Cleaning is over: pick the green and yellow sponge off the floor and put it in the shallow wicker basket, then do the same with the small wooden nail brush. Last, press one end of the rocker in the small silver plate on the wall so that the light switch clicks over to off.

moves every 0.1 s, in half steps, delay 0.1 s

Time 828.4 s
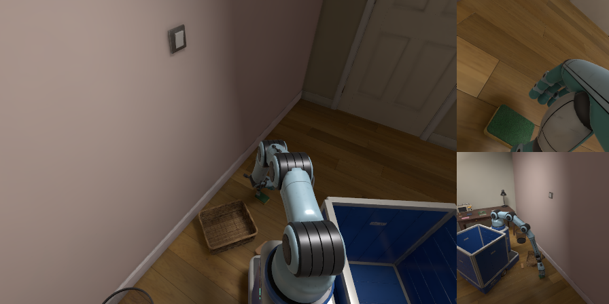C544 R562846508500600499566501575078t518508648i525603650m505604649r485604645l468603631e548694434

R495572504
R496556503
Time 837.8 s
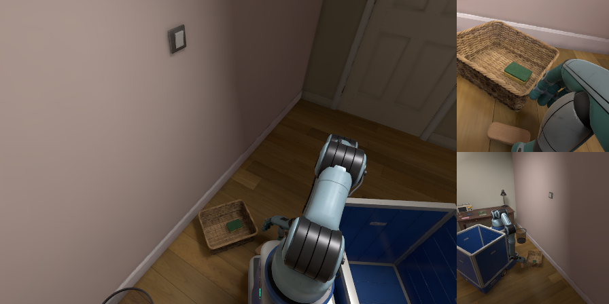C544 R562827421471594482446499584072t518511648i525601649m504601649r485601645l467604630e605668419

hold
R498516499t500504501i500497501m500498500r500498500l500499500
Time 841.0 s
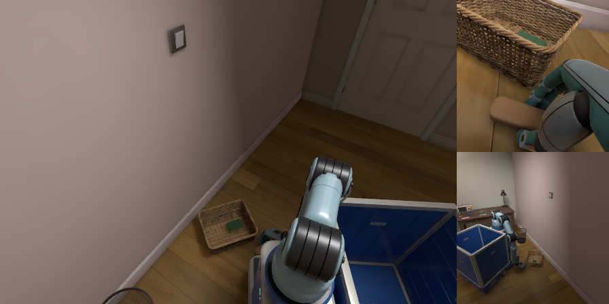C544 R558860421471594482446500584033t519529648i525579650m505581649r485577645l467577630e598699416

hold
R500496500
R500478500
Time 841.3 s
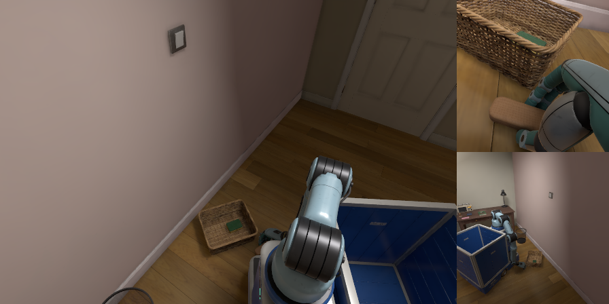C544 R558860421471594482446500584033t519529648i525579650m505580649r485577645l467577630e598699416

R500456500
R501424503
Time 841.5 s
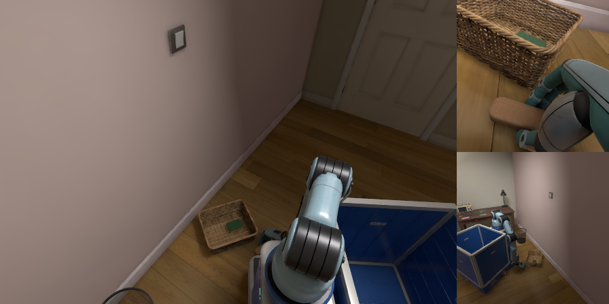C544 R558858421471594482446500584033t519529648i525579650m505580649r485577645l467577630e599696417

R499400502499498502500
R500382504499496502500
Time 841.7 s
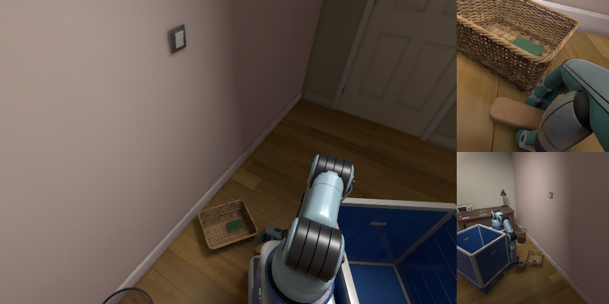C544 R558851421472594482446500584033t519529648i525579650m505580649r485577645l467577630e599688419

R495374504499494502500
R481376510497488501500
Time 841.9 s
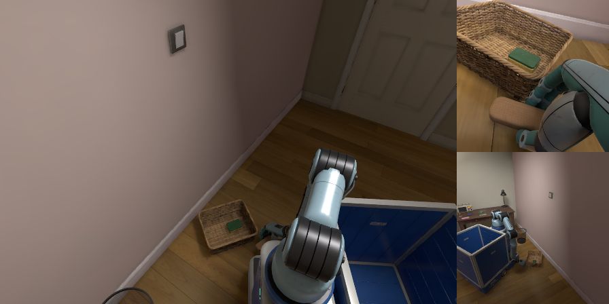C544 R558840421472594482445500584033t519529648i525579650m505580649r485577645l467577630e600677421

R462380516496484503500
R439394522496480503500
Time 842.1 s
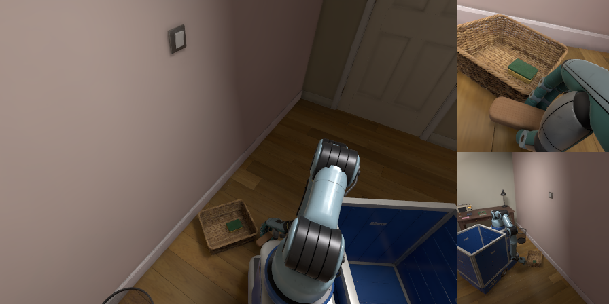C544 R556829422472594481442500582033t519529648i525579650m505580649r485577645l467577630e597666423

R418408527499476502500
R400426532500476500500t499517496r501496499
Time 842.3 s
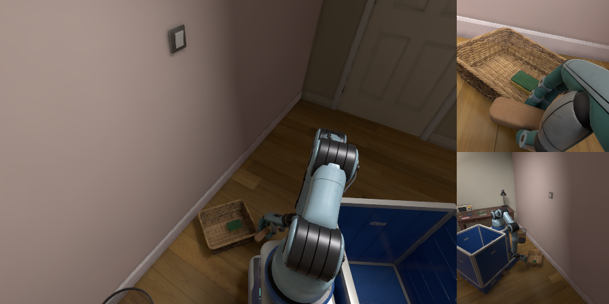C544 R551820424473594478438500578033t519529648i525579650m505580649r485577645l467577630e590658427

R391440536500474500500
R384456537500474500500
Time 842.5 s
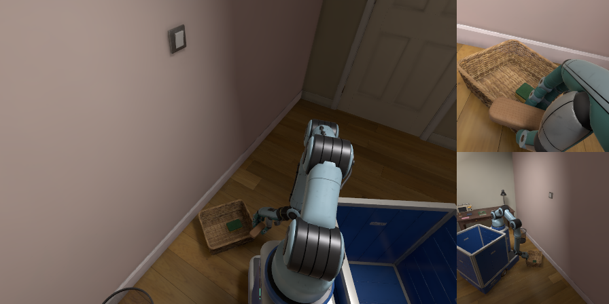C544 R542814427476594477432500573033t519529648i525579650m505580649r485577645l467577630e579651430

R381470538499474502500
R379488539499474502500
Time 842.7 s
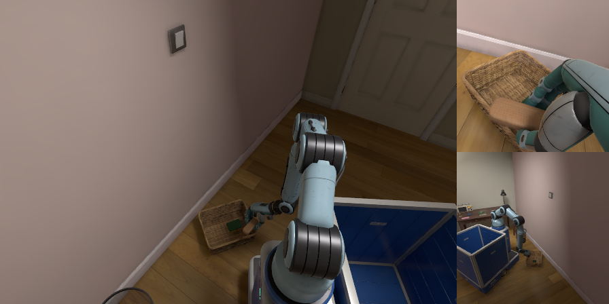C544 R532810430478594475426501567033t519529648i525579650m505580649r485577645l467577630e568648432

R378506540501474503500
R381528538501474503500
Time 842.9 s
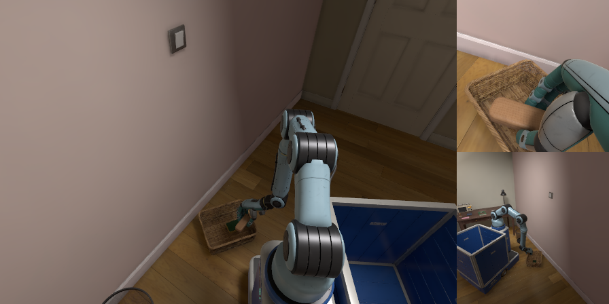C544 R521809434480594473421501561033t519529648i525579650m505580649r485577645l467577630e557648434

R389546537501476503500
R403566531499480502500
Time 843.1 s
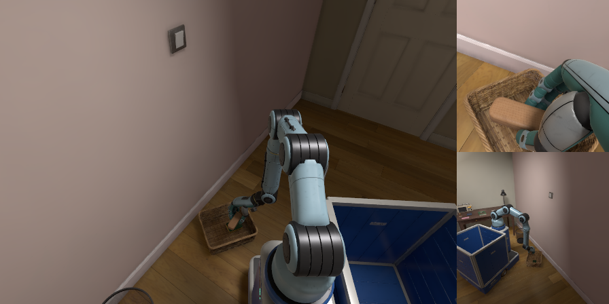C544 R511812437482594471416501554033t519529648i525579650m505580649r485577645l467577630e547652435

R419576526500484500500
R446572517502490501500
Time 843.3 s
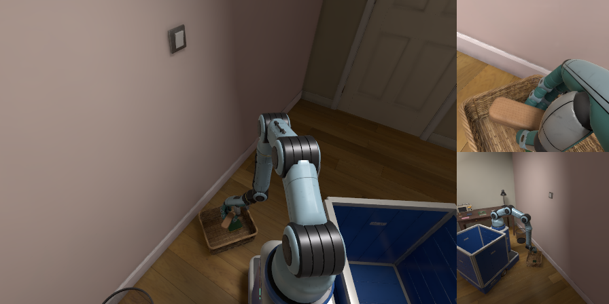C544 R502818440484594469413501549033t519529648i525579650m505580649r485577645l467577630e540659435

R469558511
R488534505
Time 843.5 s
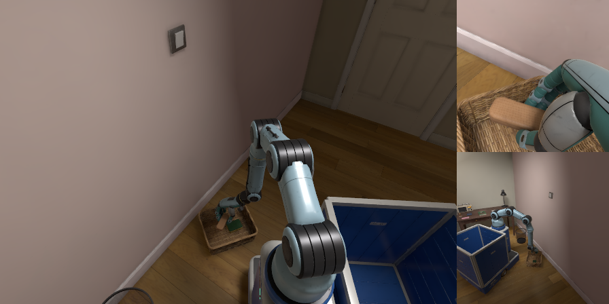C544 R498824441485594469411501546033t519529648i525579650m505580649r485577645l467577630e537665435

R496516503
hold
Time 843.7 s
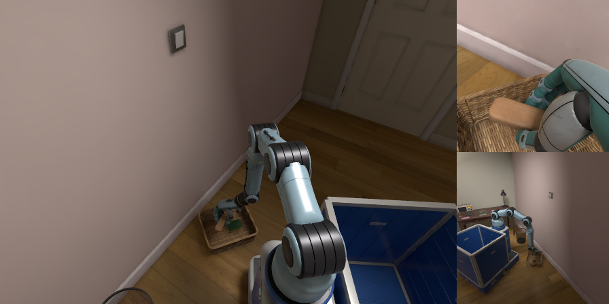C544 R497827442485594469411500546033t519529648i525579650m505580649r485577645l467577630e537667435

hold
hold
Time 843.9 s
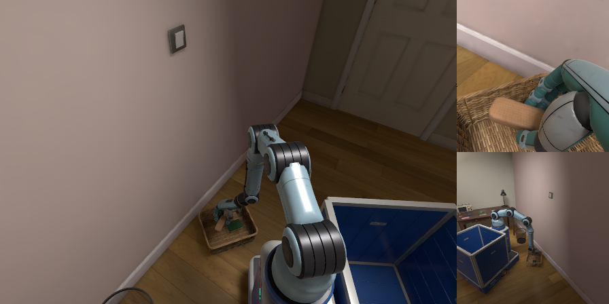C544 R497827442484594470411500546033t519529648i525579650m505580649r485577645l467577630e537667435

R500518500
R501538498
